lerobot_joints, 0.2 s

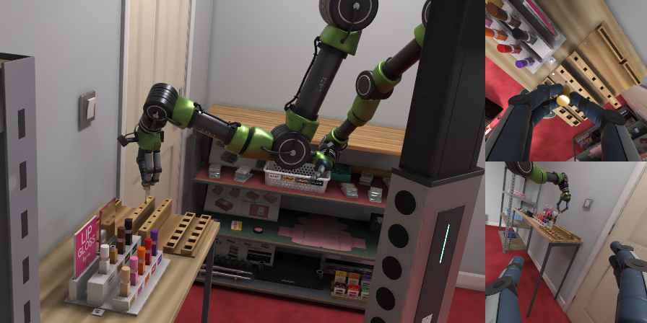R joints 11 40 1 40 -107 -84, 469 -91 113, -3 100 1, 90 2 43, 126, tips 0 -75 146, 12 74 147, -12 74 147. L joints 59 10 102 35 -92 123, 374 584 188, -2 0 -100, 100 -10 -2, 7, tips 0 12 144, 12 -13 146, -12 -12 146. Torso joints 800. Base. Camera -835 1248 705, 74 -60 -31, -61 -79 10
{"right_j1.pos": 11.4, "right_j2.pos": 40.0, "right_j3.pos": 1.3, "right_j4.pos": 40.1, "right_j5.pos": -106.9, "right_j6.pos": -84.4, "right_grip.pos": 100, "right_thumb_x.pos": 0.0, "right_thumb_y.pos": -74.9, "right_thumb_z.pos": 145.6, "right_index_x.pos": 11.5, "right_index_y.pos": 73.7, "right_index_z.pos": 146.7, "right_middle_x.pos": -11.5, "right_middle_y.pos": 73.7, "right_middle_z.pos": 146.7, "left_j1.pos": 58.7, "left_j2.pos": 9.7, "left_j3.pos": 102.0, "left_j4.pos": 34.7, "left_j5.pos": -91.8, "left_j6.pos": 123.2, "left_grip.pos": 6, "left_thumb_x.pos": 0.0, "left_thumb_y.pos": 12.0, "left_thumb_z.pos": 144.0, "left_index_x.pos": 11.5, "left_index_y.pos": -12.8, "left_index_z.pos": 146.0, "left_middle_x.pos": -11.5, "left_middle_y.pos": -12.3, "left_middle_z.pos": 146.2, "t1.pos": 799.5, "forward.pos": 0.0, "left.pos": 0.0, "turn_left.pos": 0.0}

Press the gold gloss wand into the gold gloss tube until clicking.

{"right_j1.pos": 11.4, "right_j2.pos": 40.0, "right_j3.pos": 1.2, "right_j4.pos": 40.1, "right_j5.pos": -106.9, "right_j6.pos": -84.4, "right_grip.pos": 100, "right_thumb_x.pos": 0.0, "right_thumb_y.pos": -74.8, "right_thumb_z.pos": 145.6, "right_index_x.pos": 11.5, "right_index_y.pos": 73.6, "right_index_z.pos": 146.8, "right_middle_x.pos": -11.5, "right_middle_y.pos": 73.6, "right_middle_z.pos": 146.8, "left_j1.pos": 65.9, "left_j2.pos": 13.6, "left_j3.pos": 98.3, "left_j4.pos": 36.9, "left_j5.pos": -97.9, "left_j6.pos": 116.0, "left_grip.pos": 0, "left_thumb_x.pos": 0.0, "left_thumb_y.pos": -7.8, "left_thumb_z.pos": 134.2, "left_index_x.pos": 11.5, "left_index_y.pos": 4.0, "left_index_z.pos": 138.1, "left_middle_x.pos": -11.5, "left_middle_y.pos": 5.4, "left_middle_z.pos": 138.2, "t1.pos": 799.5, "forward.pos": 0.0, "left.pos": 0.0, "turn_left.pos": 0.0}
